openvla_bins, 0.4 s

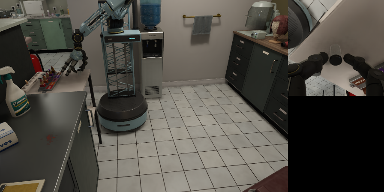R -525 -212 1549, -17 80 57, -63 36 -69, 32, tips 0 -29 176, 30 124 157, 0 27 178, -30 125 157. Base. Camera 1486, -2 -87 -50

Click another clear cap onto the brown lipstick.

128 129 128 128 128 128 13 128 132 127 128 128 128 128 123 127 128 128 129 128 128 128
